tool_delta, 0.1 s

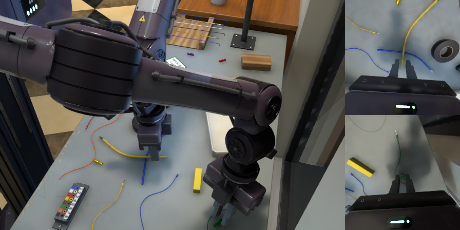R 106 673 367, -15 98 -15, 69 0 -72, 15. L -38 669 532, 6 100 -1, 5 0 100, 18. Base. Camera 699, 0 71 70, 100 0 0

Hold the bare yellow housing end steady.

R502500510500500500500 L501500509500500500500 B500500500
